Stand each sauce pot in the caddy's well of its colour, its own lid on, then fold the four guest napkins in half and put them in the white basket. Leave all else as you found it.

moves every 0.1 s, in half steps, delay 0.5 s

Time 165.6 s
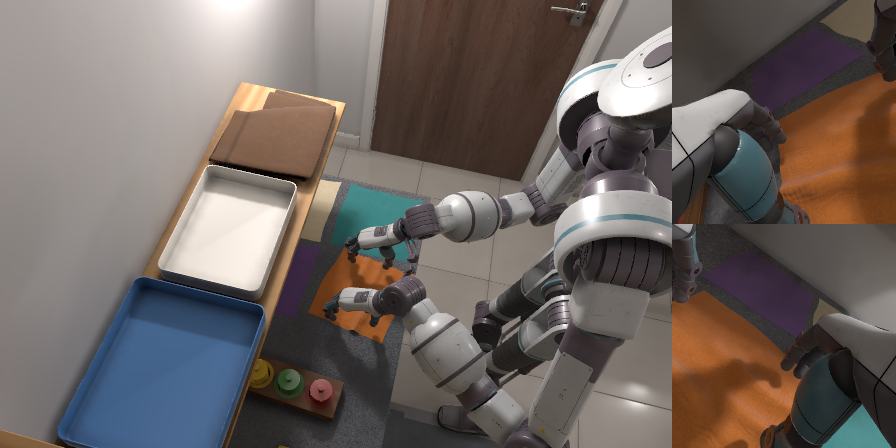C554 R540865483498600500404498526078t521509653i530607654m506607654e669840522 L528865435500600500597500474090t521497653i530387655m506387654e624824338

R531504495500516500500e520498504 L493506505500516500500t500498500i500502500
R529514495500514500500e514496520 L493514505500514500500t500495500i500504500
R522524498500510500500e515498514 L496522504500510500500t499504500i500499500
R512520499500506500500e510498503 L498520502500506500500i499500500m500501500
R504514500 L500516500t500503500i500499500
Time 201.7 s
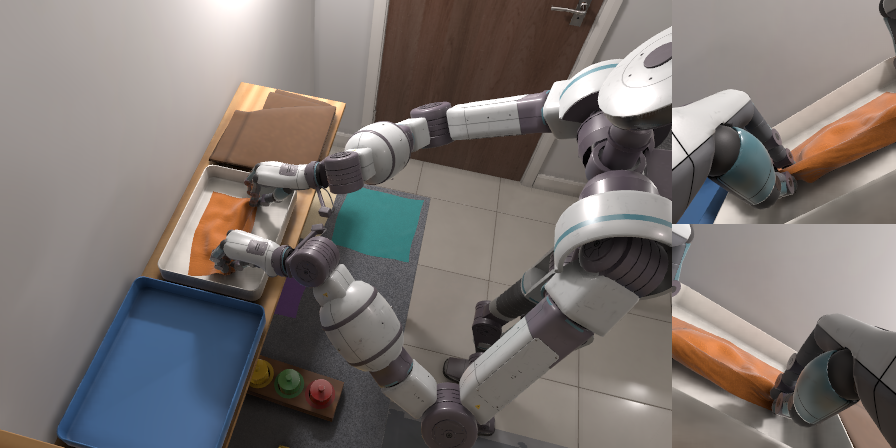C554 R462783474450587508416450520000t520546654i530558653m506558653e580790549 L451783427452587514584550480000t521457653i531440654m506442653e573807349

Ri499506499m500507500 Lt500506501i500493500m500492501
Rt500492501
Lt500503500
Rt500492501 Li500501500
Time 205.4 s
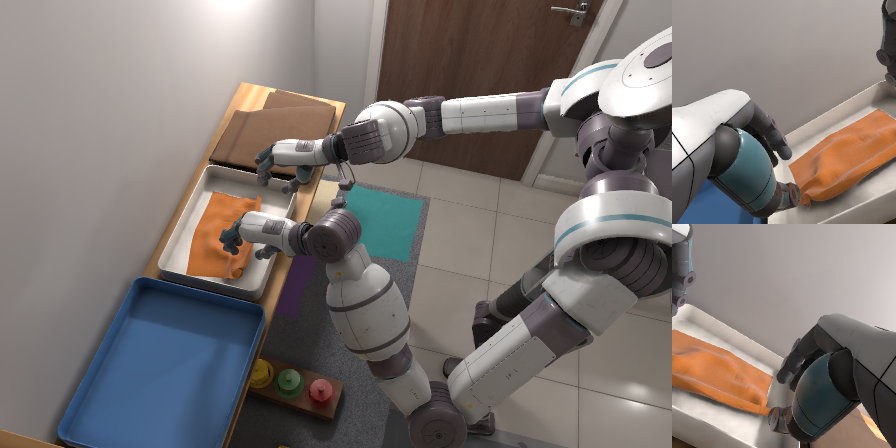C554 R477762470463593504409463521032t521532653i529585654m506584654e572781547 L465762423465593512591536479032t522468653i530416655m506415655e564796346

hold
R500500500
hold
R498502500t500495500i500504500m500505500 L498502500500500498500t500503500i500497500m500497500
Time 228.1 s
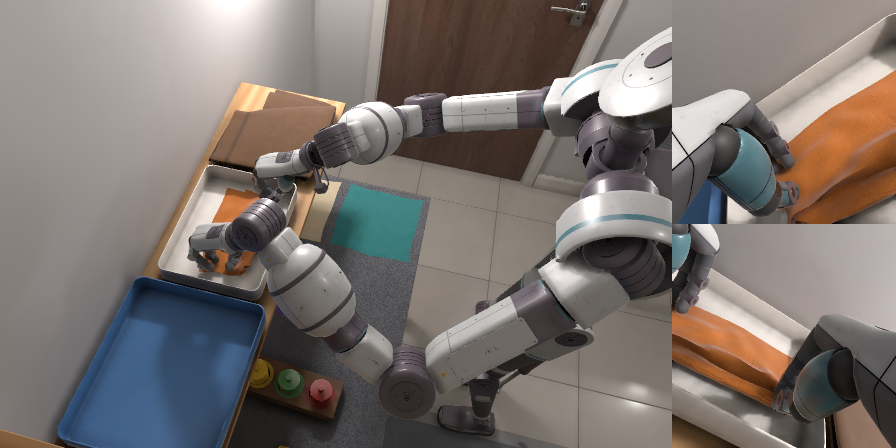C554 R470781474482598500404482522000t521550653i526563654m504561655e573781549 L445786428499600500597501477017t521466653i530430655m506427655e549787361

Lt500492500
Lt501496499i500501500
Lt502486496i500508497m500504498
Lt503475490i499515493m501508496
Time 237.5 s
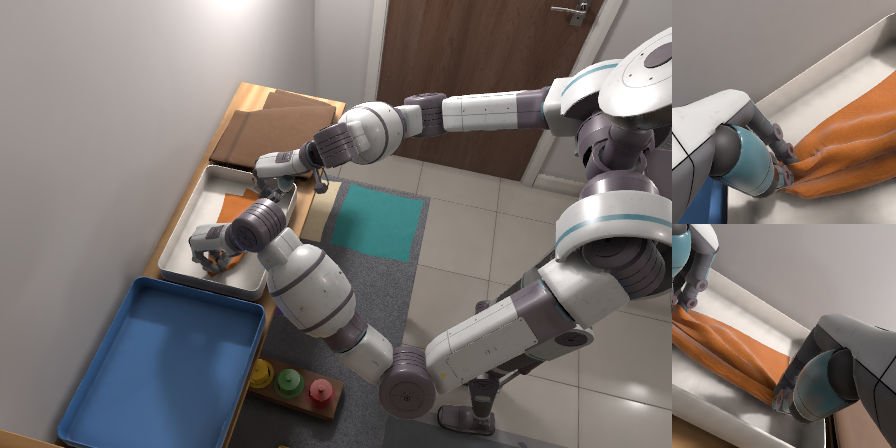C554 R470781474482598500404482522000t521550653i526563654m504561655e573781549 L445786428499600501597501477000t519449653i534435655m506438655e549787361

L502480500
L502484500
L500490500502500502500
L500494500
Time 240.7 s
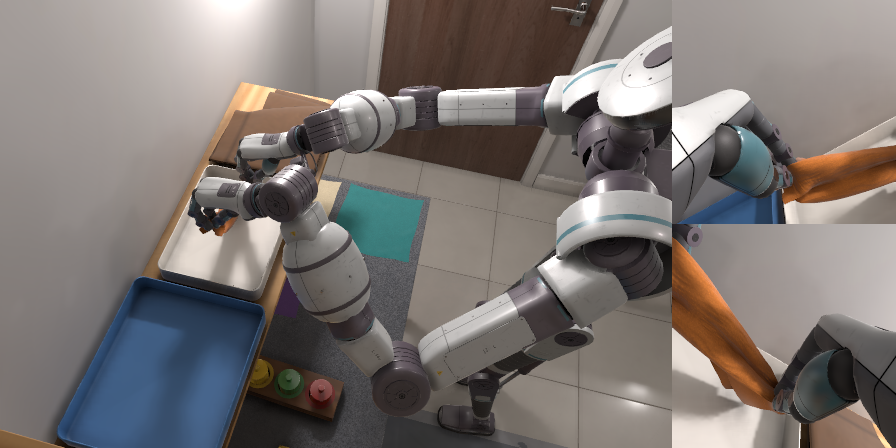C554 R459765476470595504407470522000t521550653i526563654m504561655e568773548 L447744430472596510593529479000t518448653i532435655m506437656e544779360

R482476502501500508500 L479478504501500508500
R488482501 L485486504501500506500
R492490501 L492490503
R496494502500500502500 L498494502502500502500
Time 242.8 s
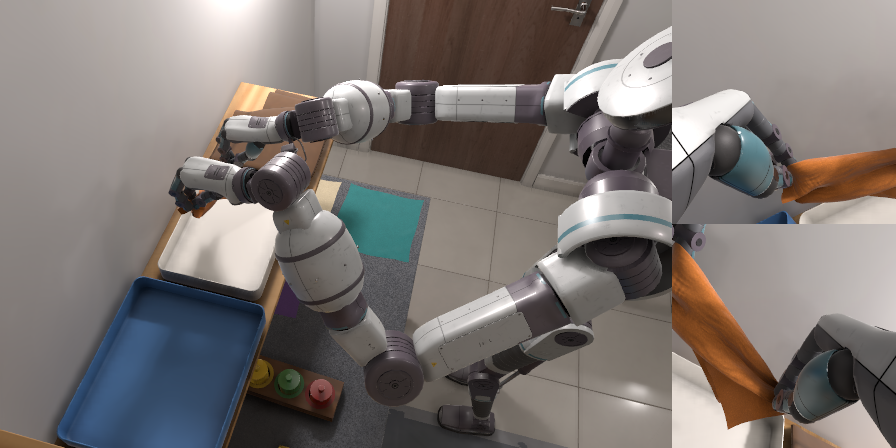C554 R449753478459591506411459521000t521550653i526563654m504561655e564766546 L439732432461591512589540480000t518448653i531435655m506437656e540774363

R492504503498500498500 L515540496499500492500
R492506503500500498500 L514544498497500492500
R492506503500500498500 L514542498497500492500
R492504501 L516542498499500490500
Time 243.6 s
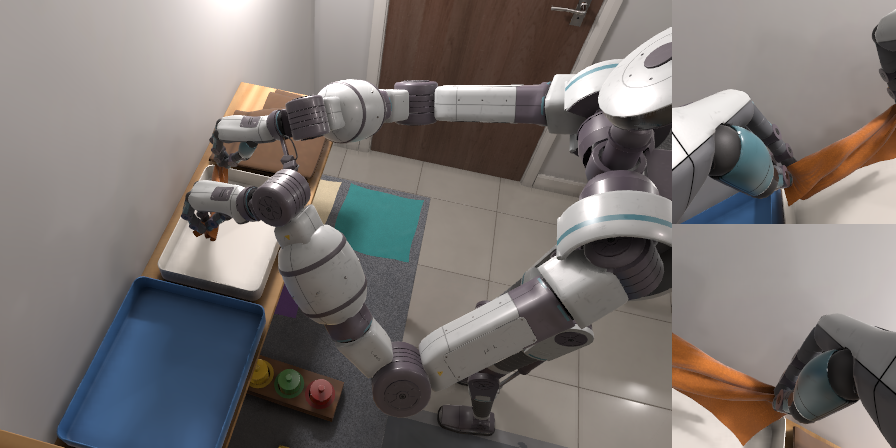C554 R446754479462592505410462521000t521550653i526563654m504561655e563765545 L443748430472595510593530479000t518448653i531435655m506437656e545780360

R492506499 L520536502499500494500
R494506499500500498500 L522536502499500494500
R496506498 L522534502499500494500
R496506498 L518528502499500494500
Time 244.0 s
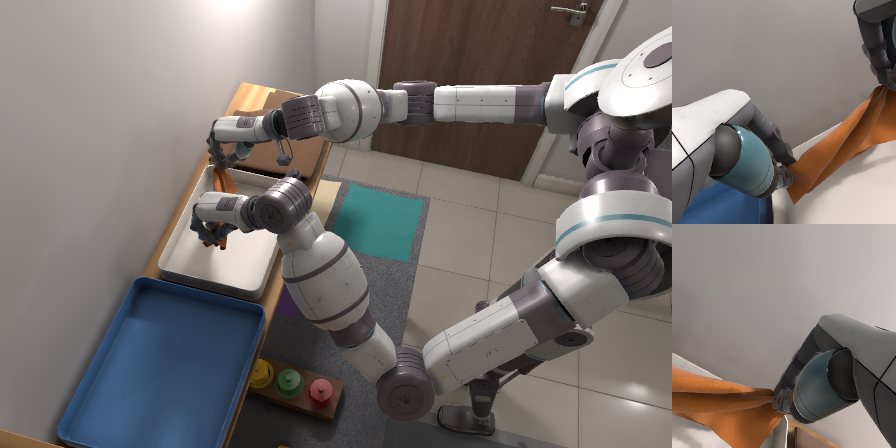C554 R444756479463593505409463521000t521550653i526563654m504561655e563765544 L448758429479597508595523478000t518448653i531435655m506437656e547783358

L514520502
R498504500 L508512503498500496500
hold
hold
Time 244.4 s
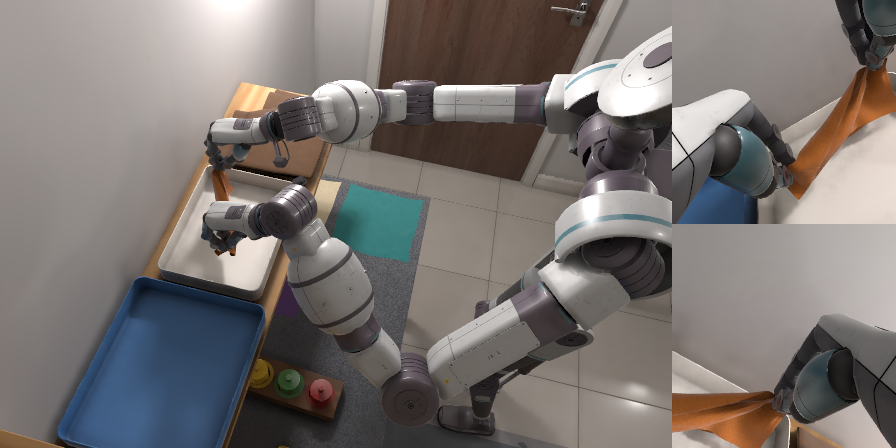C554 R443757479465593505409465521000t521550653i526563654m504561655e562764544 L452766430484598507596518478000t518448653i531434655m506437656e550787357

hold
hold
hold
R502502500 L500502498
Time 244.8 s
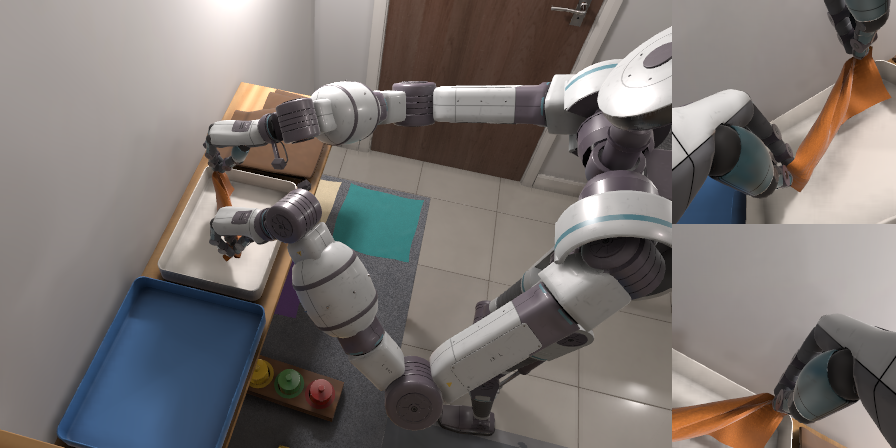C554 R442758479465594505409465521000t521550653i526563654m504561655e562765543 L456770430486599507596515478000t518448653i531434655m506437656e552789357

R504504500498500498500 L502508498
R508510501 L502516498500502498500
R512514501 L502522498
R516520500500500498500 L500524498500500496500
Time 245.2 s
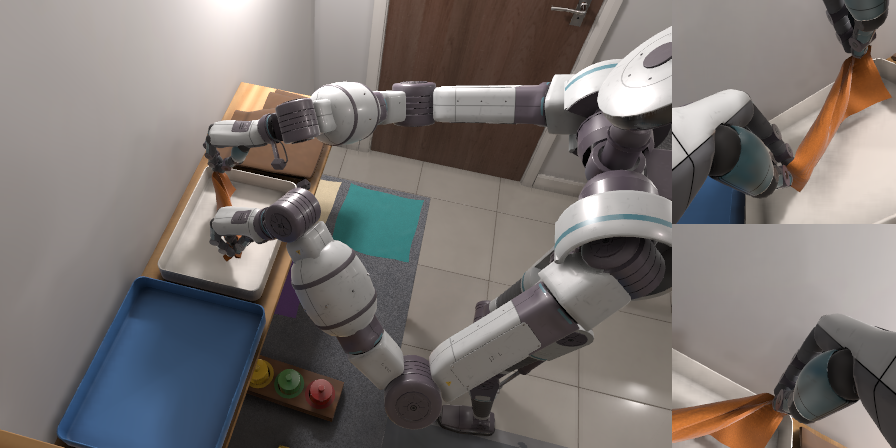C554 R442758479465594505409465521000t521550653i526563654m504561655e562765543 L456771430487599506597514478000t518448653i531434655m506437656e552789357

R520522498 L498526498498500496500
R522518498500500498500 L494520497498500496500
R524518499500500496500 L492516495
R526516499498500496500 L486510497500500498500
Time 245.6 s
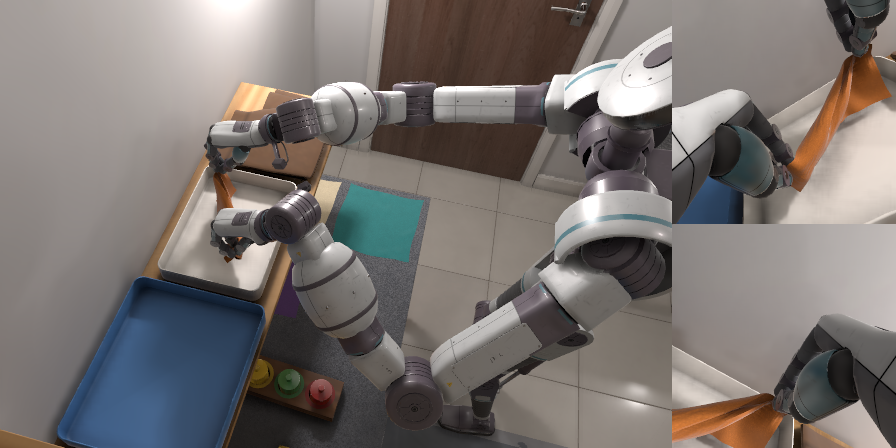C554 R443759479466594504408466521000t521550653i526563654m504561655e562765543 L456772430488599506597513477000t518448653i531434655m506437656e553790357

R526516499498500496500 L478510496498500498500
R526514497498500496500 L474508497498500498500
R526514497499500494500e507504509 L474508497500500498500
R526516497 L476508499500500498500
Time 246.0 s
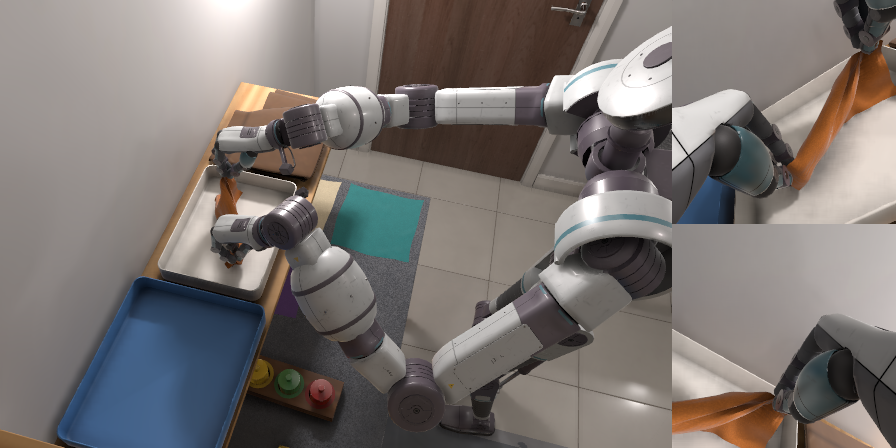C554 R447764478467594504408467521000t521550653i526563654m504561655e565769545 L456778429491599506597510477000t518448653i531434655m506437656e554791356

R527516495500500496500 L478506502498500498500
R527518495499500494500 L479506504498500498500
R525516497 L479504504498500498500
R525516497498500496500 L479504504
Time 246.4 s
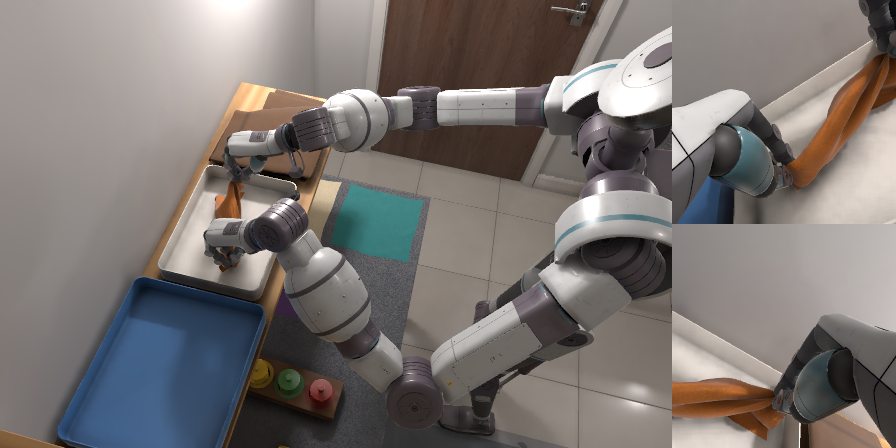C554 R453767478469595503407469522000t521550653i526563654m504561655e567772546 L452780428492600505597509477000t518448653i531434655m506437656e552790357

R525518495501500494500 L479504504498500498500
R523520494499500494500 L479506504
R521520492499500494500 L479504506496500498500
R519524494499500494500 L481508506
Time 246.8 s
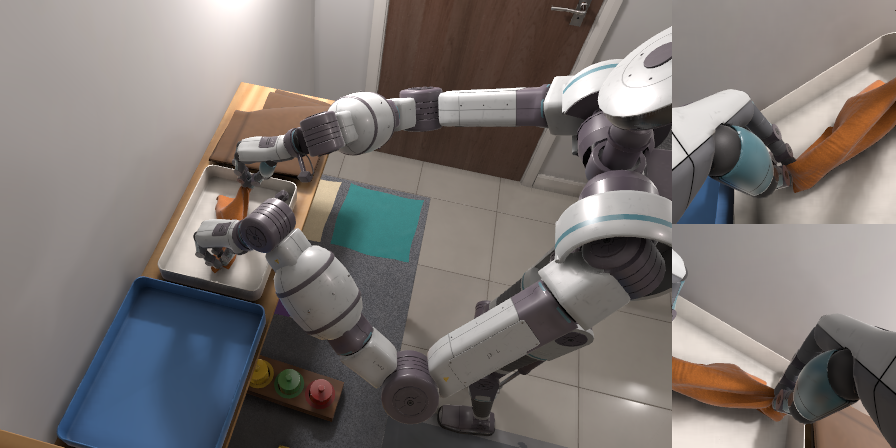C554 R459770477473596503406473522000t521550653i526563654m504561655e569774548 L447781429494600505597506477000t518448653i531434655m506437656e550789360

R517524494499500492500 L481506508498500498500
R515522496499500492500 L483506506498500498500
R511518495499500494500 L485504506
R507514495498500496500 L489504505498500500500
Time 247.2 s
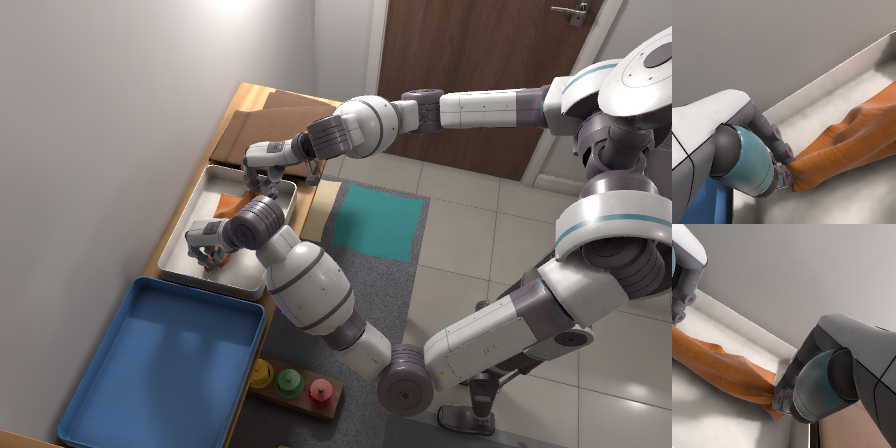C554 R464774476476597502405476522000t521550653i526563654m504561655e571777549 L442782429496600504597504477000t518448653i531434655m506437656e548787362

R504510496498500496500 L494504501
Re498494504 L496500500
L498500500
hold
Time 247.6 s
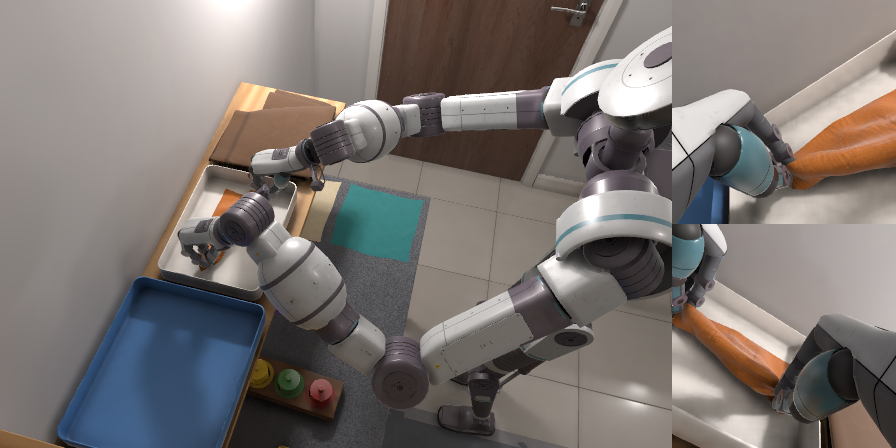C554 R468779475481598501404481522000t521550653i526563654m504561655e572780548 L438784431499600501597502477000t518448653i531434655m506437656e545784366

hold
hold
hold
hold
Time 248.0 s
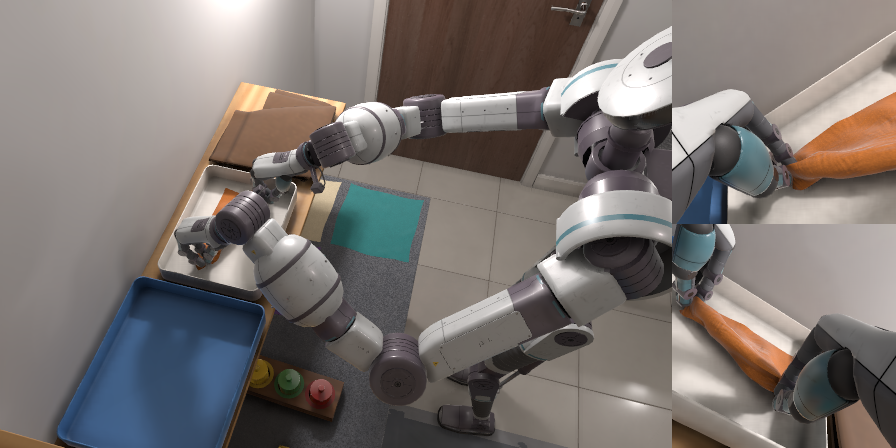C554 R469781474483599500404484522000t521550653i526563654m504561655e572780548 L437784431499600501597501477000t518448653i531434655m506437656e544784367

R500498500
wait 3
Rt504531486m503490494
Rt503519492i503490496m502498497
R498498500t501497498i504509500m501512499
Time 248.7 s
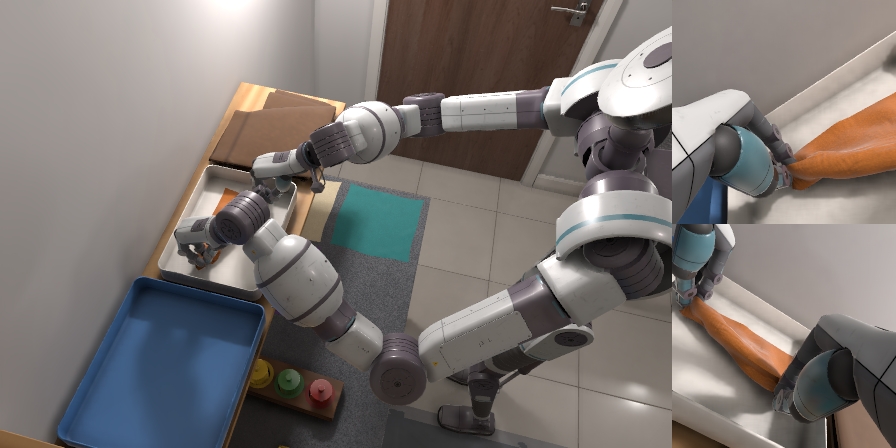C554 R469781474483599500404484522000t521550653i526563654m504561655e572780548 L437784431499600501597501477000t518448653i531434655m506437656e544784367

R498498500500500498500t500483500i501519501m500518500
R498498500t500479501i501517501m500523501
R498498500t499482501i501515501
R498498502t499492500m500507500
R498496502498500498500
hold
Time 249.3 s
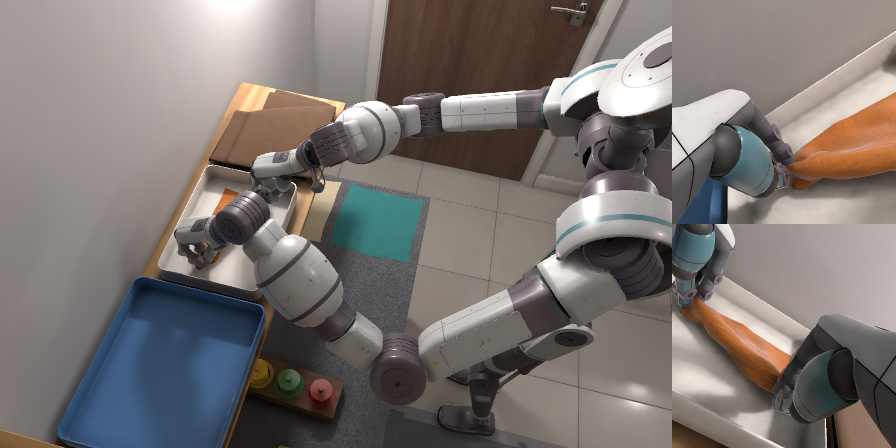C554 R469781474483599500404484522000t522551652i528565654m506564654e572780548 L437784431499600501597501477000t518448653i531434655m506437656e544784367

hold
hold
hold
hold
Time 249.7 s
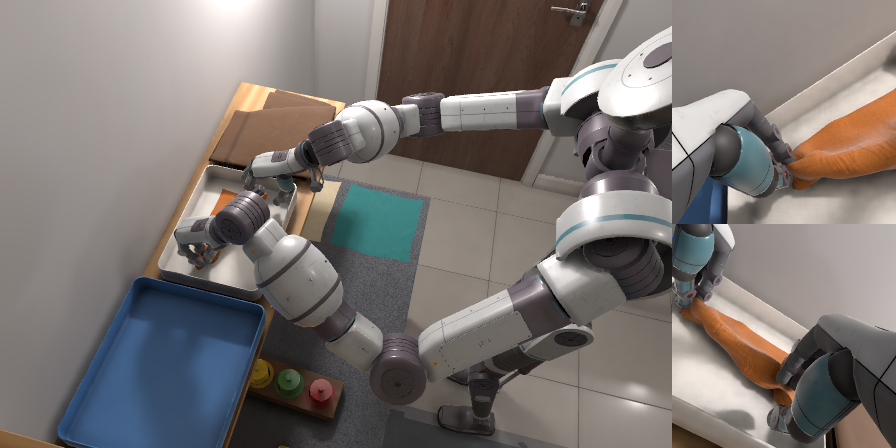C554 R469780474484599500404485522035t521530653i530585655m506586655e572779548 L437784431499600501597501477000t518448653i531434655m506437656e544784367

hold
R498496500
R498490500
R498482500500500498500
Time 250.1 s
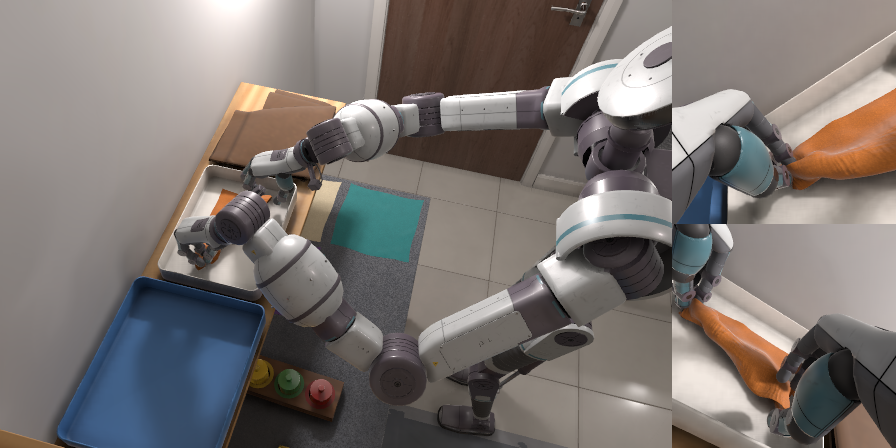C554 R469780474485599500404486522036t521530653i530586655m506586655e571779548 L437784431499600501597501477000t518448653i531434655m506437656e544784367

R498474500501500494500
R490468503499500492500
R481468504499500492500
R471476507499500492500
R465484508501500492500
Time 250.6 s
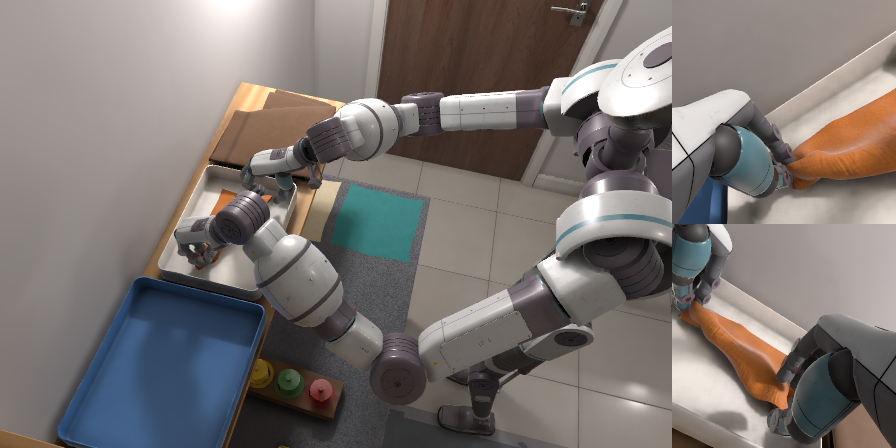C554 R469779474485599500404486522036t521530653i530586655m506586655e571778547 L437784431499600501597501477000t518448653i531434655m506437656e544784367

R463488510501500492500
R463492508501500494500
R465494508502500496500
R471498507
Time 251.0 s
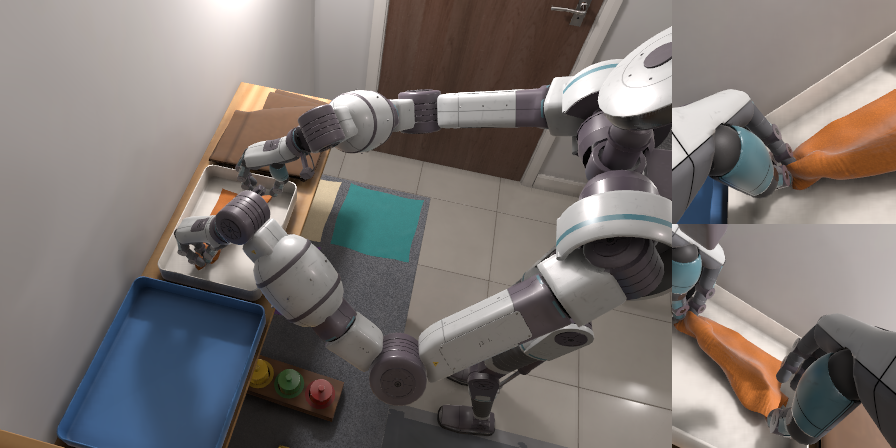C554 R466772475491600499403491522036t521530653i530586655m506586655e567774545 L437784431499600501597502477000t518448653i531434655m506437656e544784367

R479498506
R488500503500500500500
R494500501
hold
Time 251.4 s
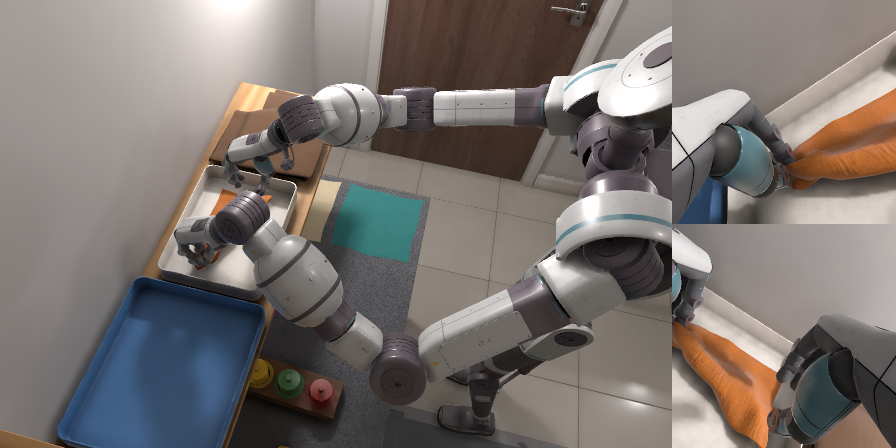C554 R458770477497600500403497522036t521530653i530586655m506586655e563768541 L437784431499600501597501477000t518448653i531434655m506437656e544784367

hold
hold
hold
hold
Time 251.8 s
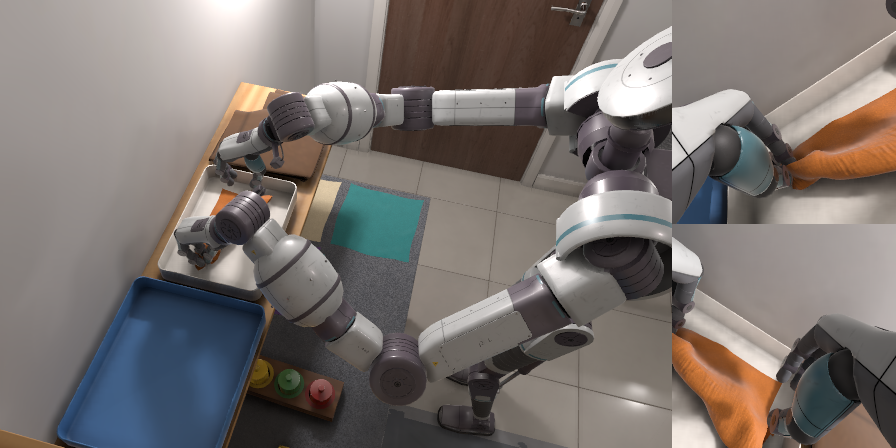C554 R454770478498600500403498522036t521530653i530586655m506586655e561765539 L437784431499600501597501477000t518448653i531434655m506437656e544784367

L500502500
L500504500
L500506500
L500506500
L500506500
L500506500
hold
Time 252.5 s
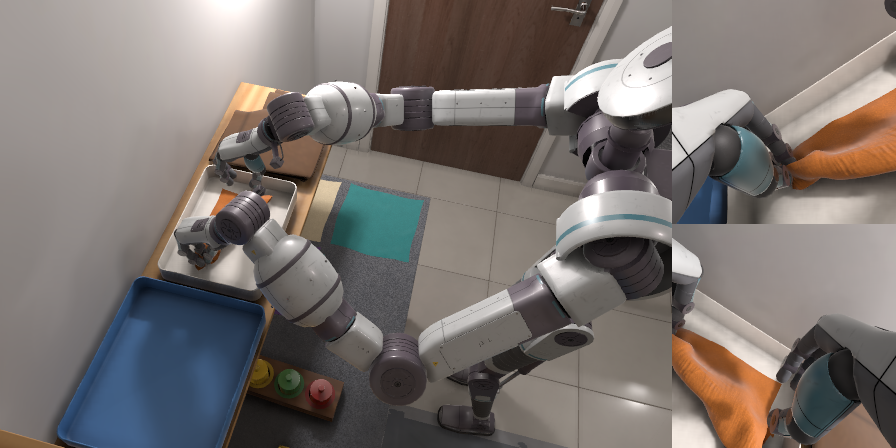C554 R454770478498600500403497522036t521530653i530586655m506586655e561765539 L437784431499600501597501477000t518448653i531434655m506437656e544784367

hold
L502506500t507470487i497520491
L506506499t506483493i498510495m500503496
L508506497t504509500i500489500m500483501
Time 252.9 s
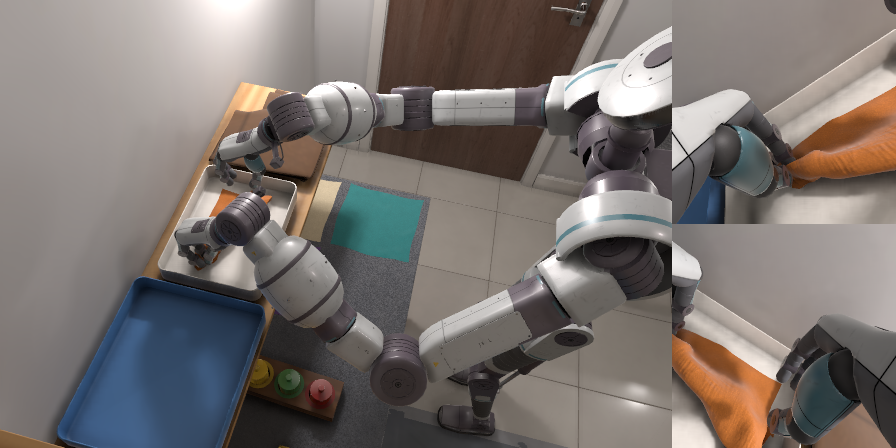C554 R454770478497600500403497522036t521530653i530586655m506586655e561765539 L437785431498600501597502477000t518448653i531434655m506437656e545784367

L509504495t505523501i503478500m501478500
L509502495t504528501i501480500m501475499
L508502497t501523500i501478499m501482498
L506502497t499512500i500485498m500491499
L506502497t499506500i500489498m500498500
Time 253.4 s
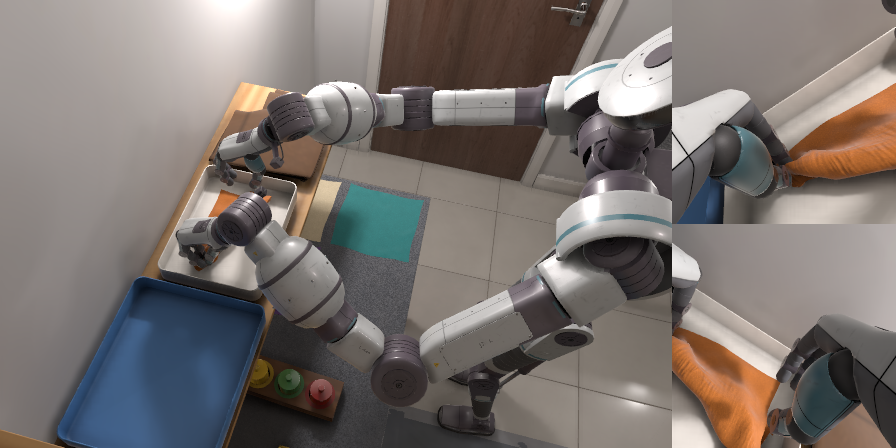C554 R454770478498600500403498522036t521530653i530586655m506586655e561765539 L438785431498600501597502477000t518448653i528431655m505435655e545785366

L506502497i500499500
L506502497i500505501
R500500500 L508502497i500506501
L508502497i500504501
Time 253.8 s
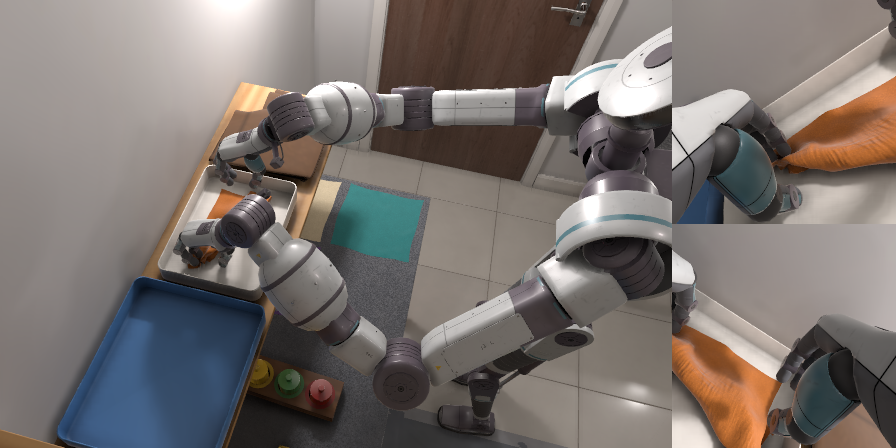C554 R454770478498600500403497522036t521530653i530586655m506586655e561765539 L440786430499600501597502477046t522474653i530408654m506408654e546786365

L508502497
L508502497t500501500
L508502497i500501500
L506502499
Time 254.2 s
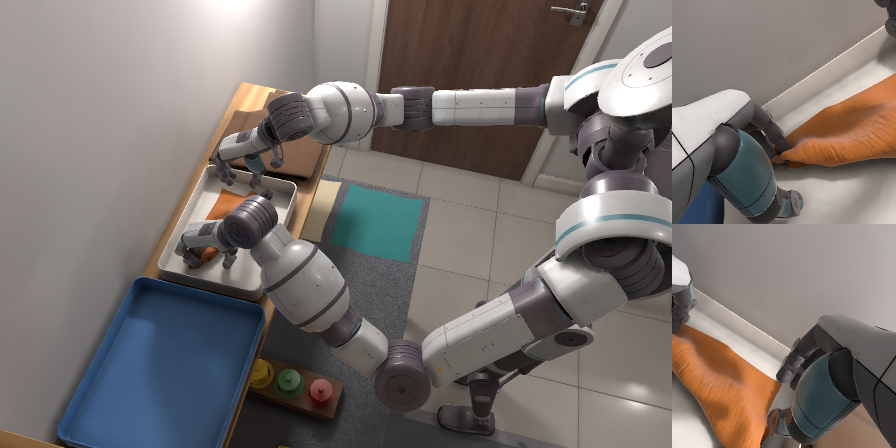C554 R454770478498600500403498522036t521530653i530586655m506586655e561765539 L441786430499600501597501477051t521477653i530405654m506408654e547786364

L504502498t500500501i500501500
hold
hold
hold
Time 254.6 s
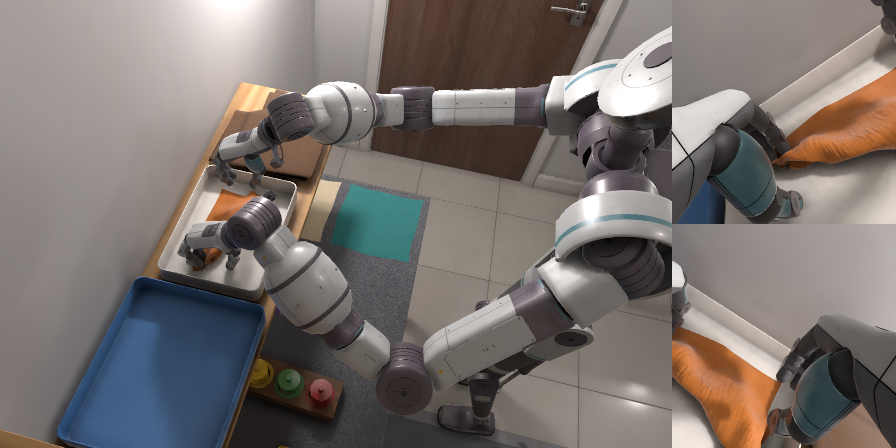C554 R454770478498600500403498522036t521530653i530586655m506586655e561765539 L443786429499600501597502477050t521477653i530407655m506408654e548787363

Lt500501499
hold
L500502502
R502500498 L500498502
R504500498 L500494500t500499500
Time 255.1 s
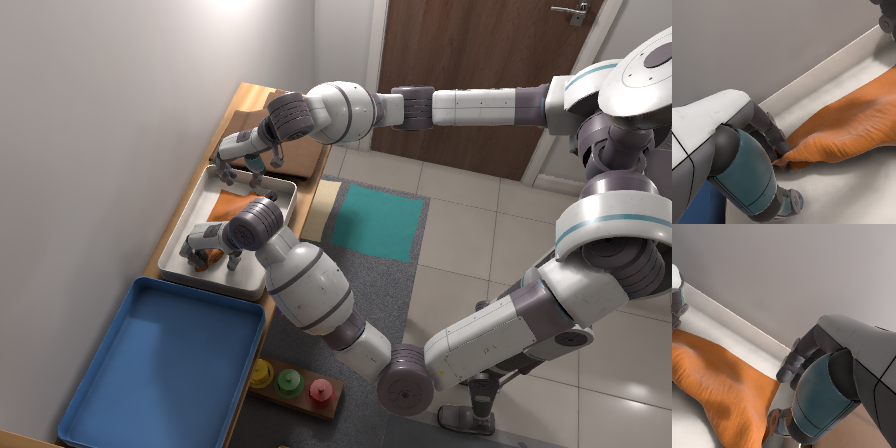C554 R454770478498600500403497522036t521530653i530586655m506586655e561765539 L444786429499600501597501477048t522476654i530408655m506408654e548787362

R510500497 L500484500
R515500496e503498508 L500476500
R521500492e502494514 L500470500
R523500492e504492517 L502468500500500502500
R525502491e504492519 L506468499
R527500493e506492521 L508468497
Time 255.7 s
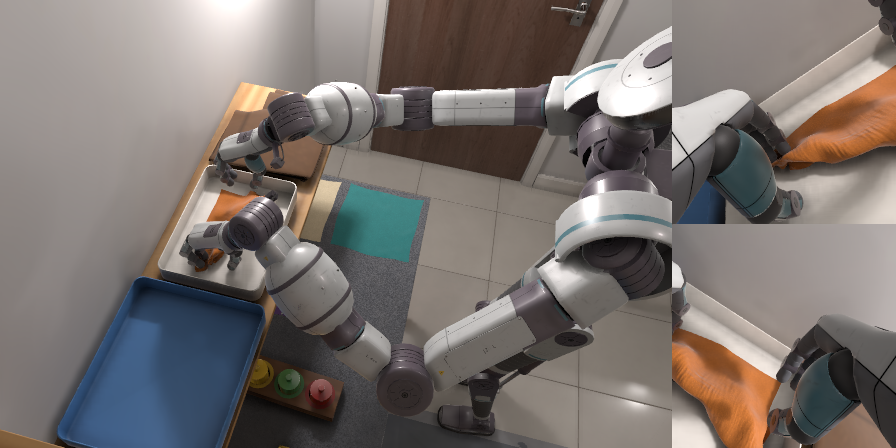C554 R455770477498600500403497522036t521530653i530586655m506586655e561765539 L444785429499600501597501477049t521477653i530408655m506408654e548787363

R527502491498500500500e506500515 L515472496502500500500
R525500493 L519474494
R521500494498500502500 L521478492502500500500
R519500494 L519484492
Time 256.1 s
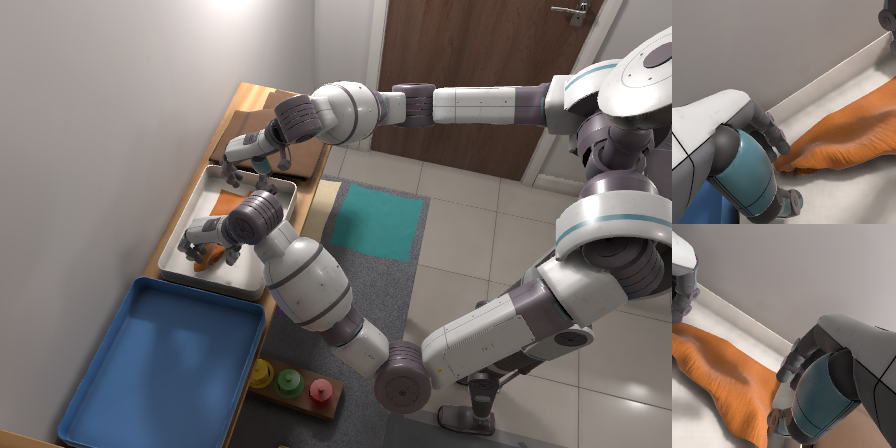C554 R459770476497600501403497522036t521530653i530586655m506586655e562765542 L444779429498600501597502477048t522476653i530408655m506408654e546785363

R513502495 L513490493502500500500
R506500497500500500500 L506494497
hold
L502500500
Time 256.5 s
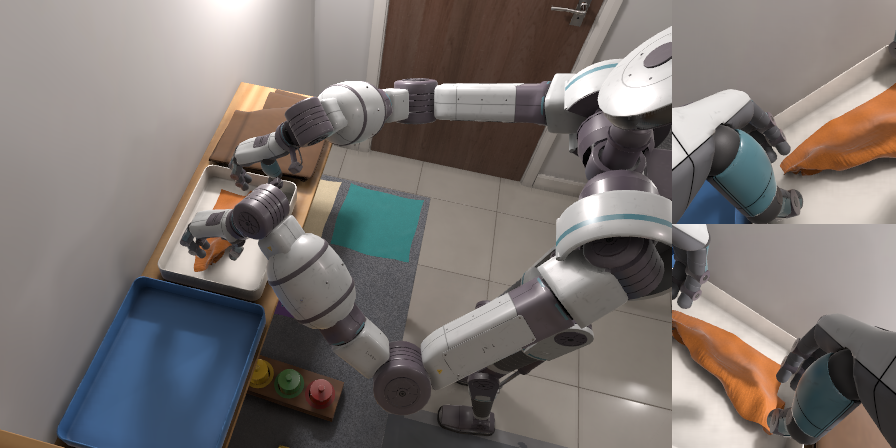C554 R464770474497600500403497522036t521530653i530586655m506586655e563765545 L447773428497600501597503477048t522476653i530408655m506408654e546783362

hold
hold
R500498502t500499500i500501500m500501500 L498500502500502500500t500499500i500502500m500501500
R498498502500498500500t500498500i500502500m500502500 L498498502500506500500
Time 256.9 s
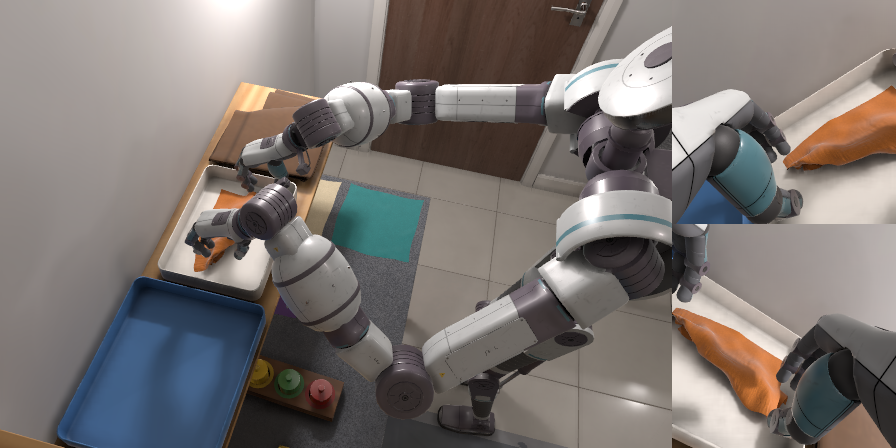C554 R467770473496600499403496522036t521530653i530586655m506586655e564766546 L450770427497600503597504477048t522476653i530408655m506408654e547783360

R491498505500494500500 L496496504500514500500t500494499i500505499m500502499
R487496507500492500500 L492494503498520500500t500501500i500501500m500499500
R485494508500492498500 L489494505498526500500t500496500i500503500m500501500
R485494508502490498500 L489494507498528500500t500501501i500498501m500500501
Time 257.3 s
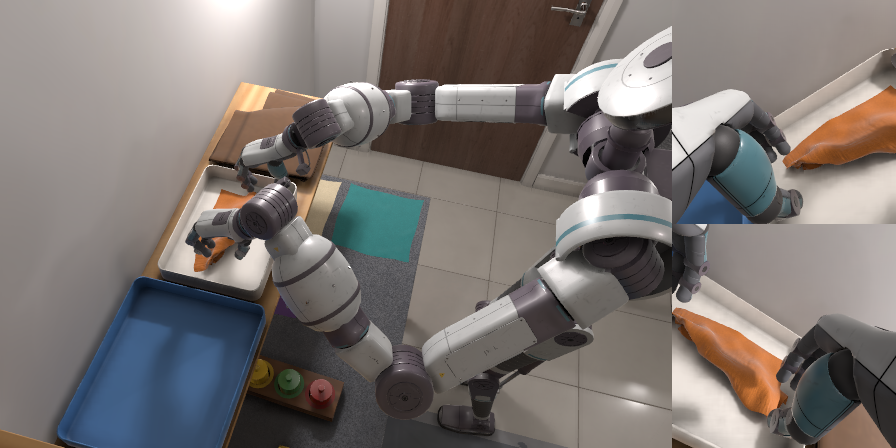C554 R467770473496600499403496523036t521530653i530586655m506586655e564766546 L450770427497600503597504477048t522476653i530408655m506408654e547783360

R485496508502490500500 L489494507500530500500t500499500i500501500
R485496506500490500500 L489496507500530500500t500502500i500498500m500501500
R485496506500490498500 L487498507500530500500
R483496506500490500500 L487498507500530498500
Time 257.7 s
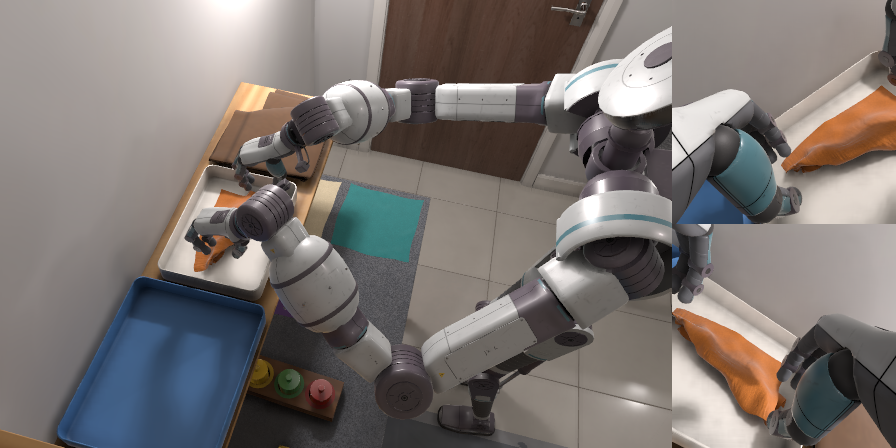C554 R466769474496600499402496519040t521528653i530588655m506588655e564765547 L449769428497600502595503468042t522473652i530412654m506409654e546782360

R483496506500490500500 L487498507498530498500
R485498506500490500500 L487500509498530500500
R485498504500490500500 L487500509500530500500
R485500504500490500500 L489500509500528500500
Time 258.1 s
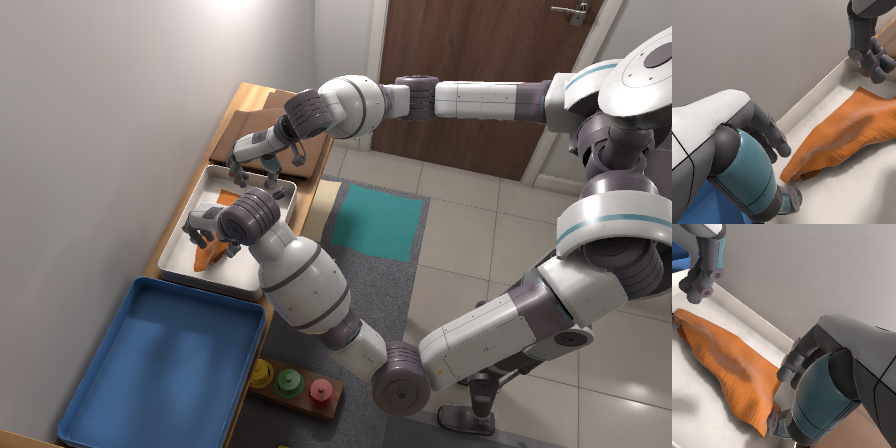C554 R463768476497600500401497512040t521528653i530588655m506588655e564764548 L446768429498600502586503448043t522473653i530412655m506409655e544779360

R484500502500490500500 L487502509500528500500
R483500504500492500500 L487504509500530500500
R486500502500490500500 L487508509498530500500
R486502502500490500500 L487510511498530500500
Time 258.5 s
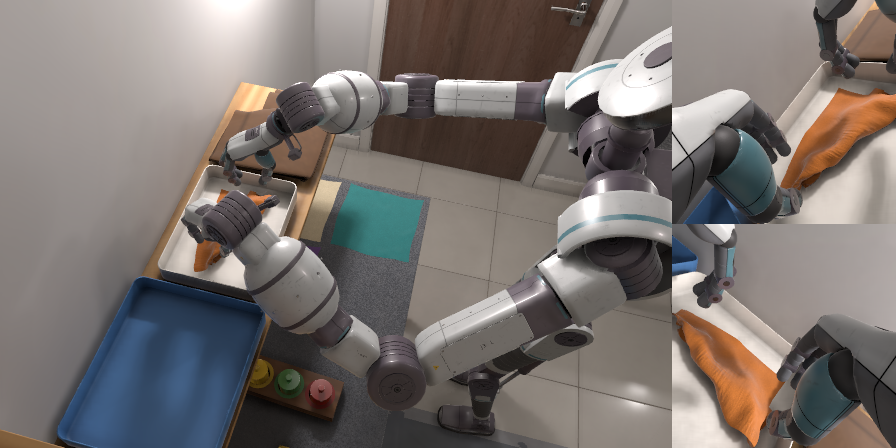C554 R459767477498600500400498504040t521528653i530588655m506588655e563762548 L444768431499600501572502430044t522475653i530410655m506410654e541775362

R486500502500492500500 L487512511500530500500
R486500502500492500500 L485514510500528500500
R486502500500490500500 L485516510500528500500
R486502500500490500500 L487516511500530498500
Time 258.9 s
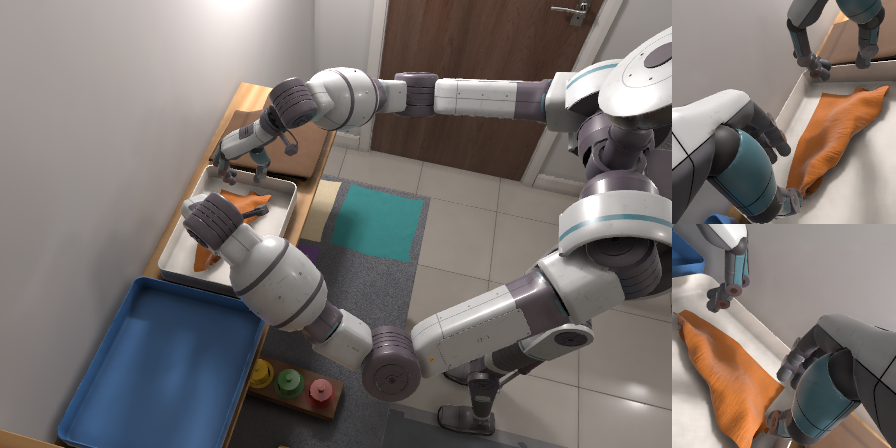C554 R456767478498600500400498497040t521528653i530588655m506588655e562761547 L441768432499600501555502416044t522475653i530410655m506410654e538771365

R486502500500492500500 L485518510498530498500
R486502500500492500500 L485520510498530500500
R488504501500492500500 L487518511500526500500
R490504499498494500500 L489518509500522500500
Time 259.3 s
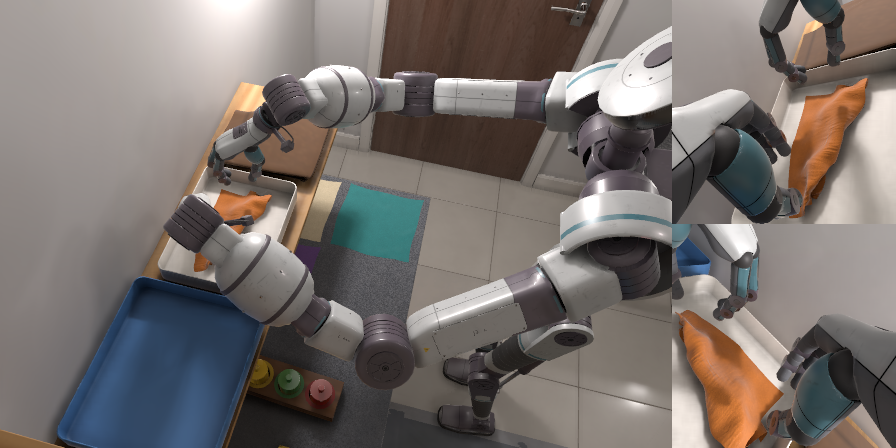C554 R453768479498600500400498490040t521528653i530588655m506588655e562760547 L438771435499600501535501406044t522475653i530410655m506410654e535767370

R492502497498496500500 L491512507500516500500
R496502500500496500500 L496506504498510500500
hold
hold
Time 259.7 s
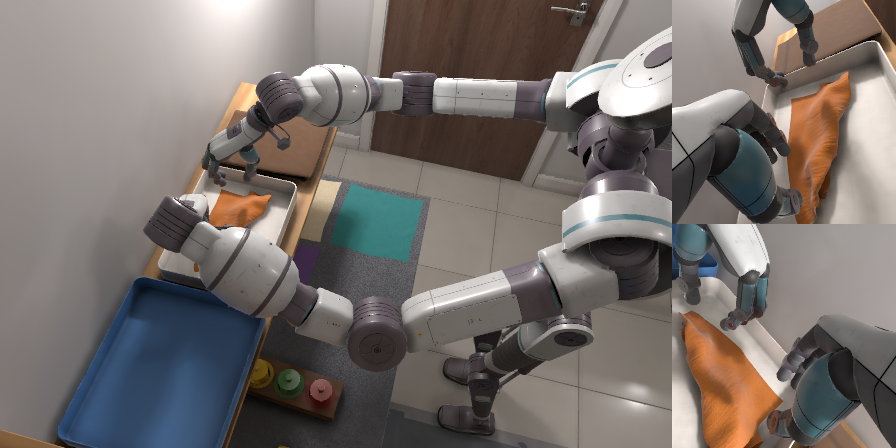C554 R450768478499600501401499483040t521528653i530588655m506588655e561758546 L435775437500600501513501401044t522475653i530410655m506410654e531761377

hold
hold
hold
hold
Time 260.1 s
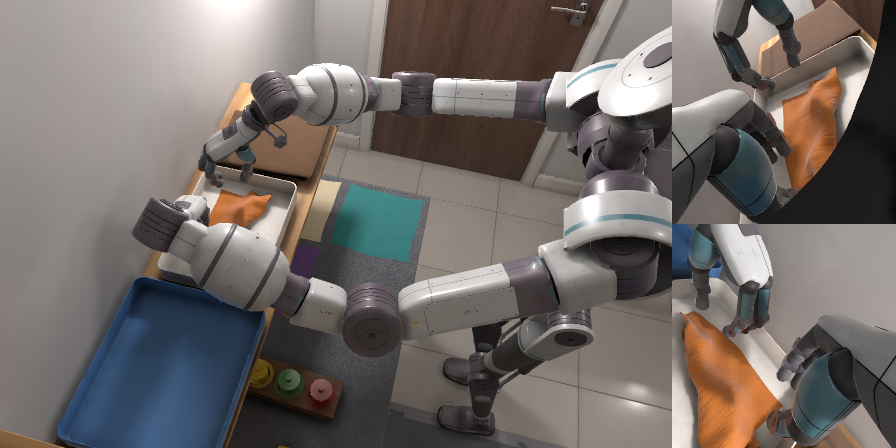C554 R448769478499600500402499479040t521528653i530588655m506588655e560758545 L433777438500600501500501400044t522475653i530410655m506410654e529757381

L498502500
hold
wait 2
L500502502
L500506500
